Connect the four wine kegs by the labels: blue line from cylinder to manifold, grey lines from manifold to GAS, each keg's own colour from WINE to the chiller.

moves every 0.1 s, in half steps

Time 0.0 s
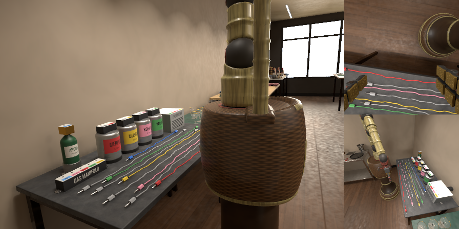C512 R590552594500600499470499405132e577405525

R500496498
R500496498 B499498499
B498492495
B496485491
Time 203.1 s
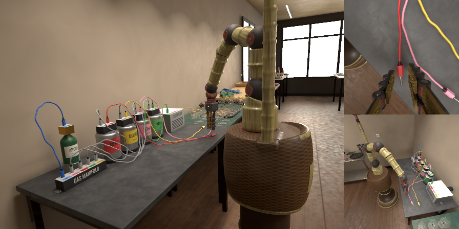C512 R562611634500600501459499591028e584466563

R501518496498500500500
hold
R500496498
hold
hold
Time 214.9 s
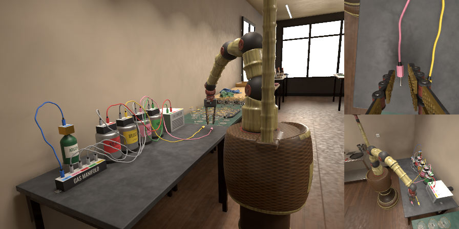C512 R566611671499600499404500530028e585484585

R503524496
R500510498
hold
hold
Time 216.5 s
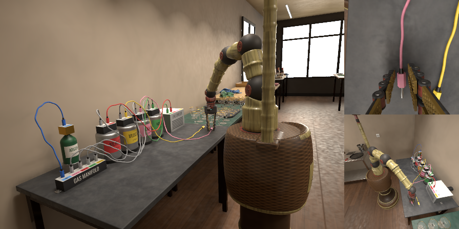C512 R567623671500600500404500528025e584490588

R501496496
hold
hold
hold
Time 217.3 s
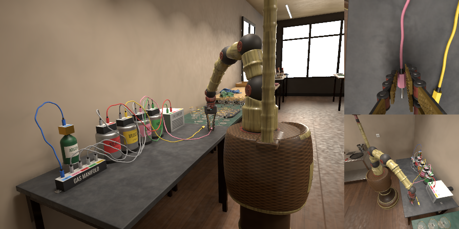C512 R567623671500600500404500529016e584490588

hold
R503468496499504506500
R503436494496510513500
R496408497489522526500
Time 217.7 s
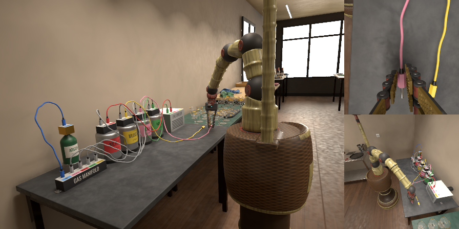C512 R567615670493600498406494534016e586487586

R487400502483534540500
R472398511481540549500
R458402517481540551500
R445408523479540549500
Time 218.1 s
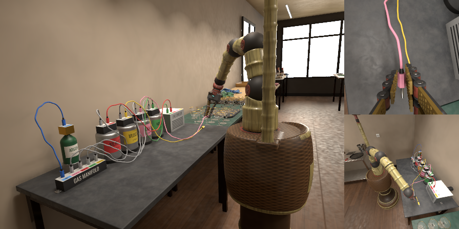C512 R560595673460591492425472561016e594480586

R436414527479540549500
R432420528481540551500
R430420530483540552500
R430420530483540552500
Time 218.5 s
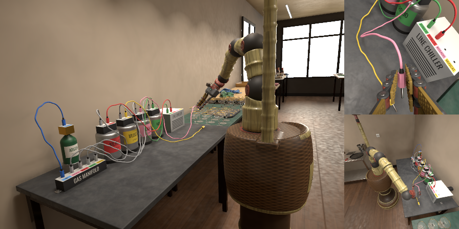C512 R545579679429570497458462583016e597480588

R430420530481540551500
R431422532481542549500
R431422532481542549500
R429426534481542551500
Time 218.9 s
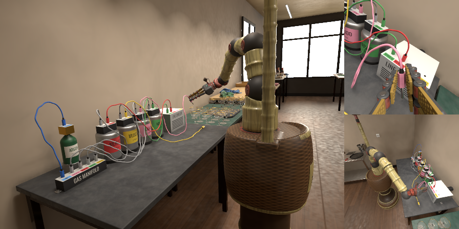C512 R530563687410543513498467594016e597480587

R424434537483542552500
R418448540483540550500
R415464544481540549500
R414486547481542549500
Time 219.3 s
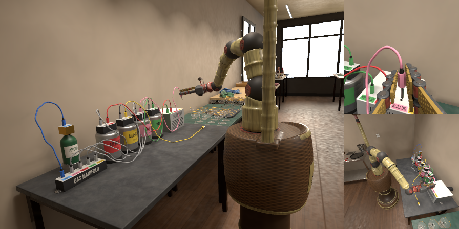C512 R512554696407513535534486593016e590483586

R418510546482540545500
R434542537488526530500
R453566526496512513500
R477566512
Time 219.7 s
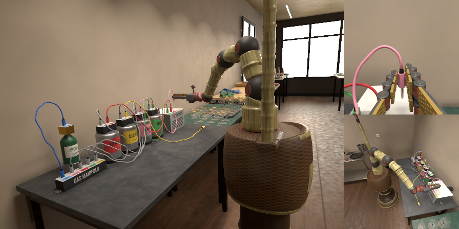C512 R499564704413500549549500587016e580495591

R494552501
R501534496
R501524494
R501512496
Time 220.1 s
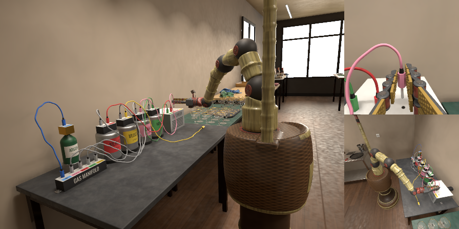C512 R499572704413500549549500587016e579502593

hold
hold
R500496498
R500498498
R503508496
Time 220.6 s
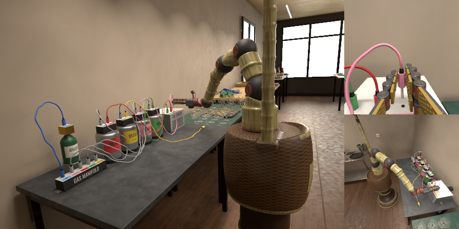C512 R499572704413500549549500587016e579502593

R507518495
R507522497
R502518498
R501516496
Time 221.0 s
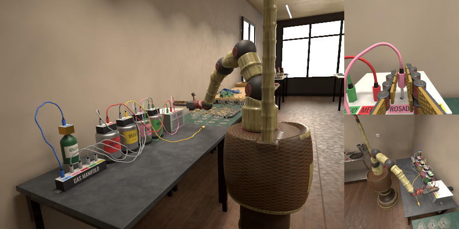C512 R500577704413500549549500587016e579506595

R501516496
R500520498
R501522496
R501532496496500497500
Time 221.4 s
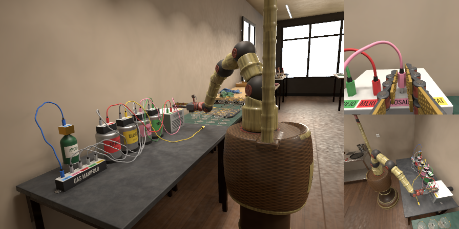C512 R500581704413499549549500587016e579509596

R501538496495500495500
R501548494493502493500
R501558492491502492500
R501558492489500492500
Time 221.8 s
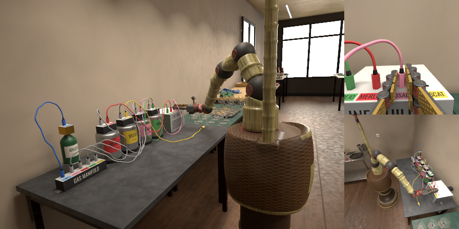C512 R500584704413499549549499587016e578512597

R501560492488500490500
R501562492
R501558492
R501540494491502494500
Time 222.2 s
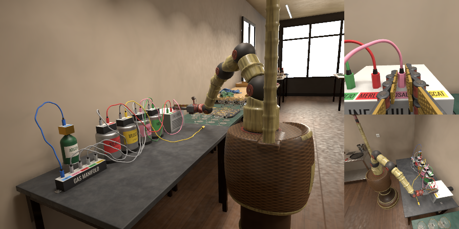C512 R500584704413500549549499587016e578513598

R501518496494502497500
R501506496496502499500
R502498498498500500510
R502496498498500500508
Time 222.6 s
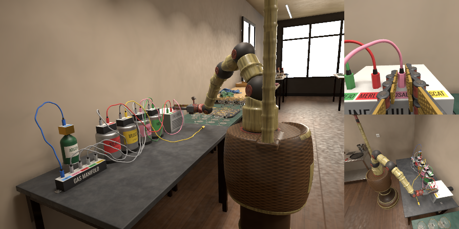C512 R500584704413500549549499587016e578511597

hold
hold
hold
R501496494
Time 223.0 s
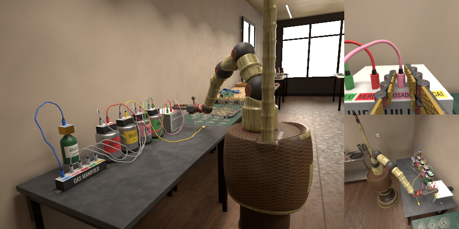C512 R500584704413500549549500587023e578511597

hold
hold
hold
R523486486
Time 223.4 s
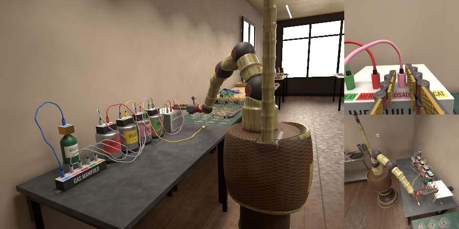C512 R500584704413500549549500587023e578510596

R548476470
R575462457
R587458447502498498504
R582460450505486483500
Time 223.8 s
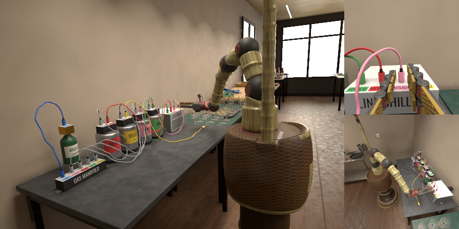C512 R514578696413500550550499587024e586500591

R568468460509472463500
R561472466512466453500
R561478468513464452500
R562478471513462450500
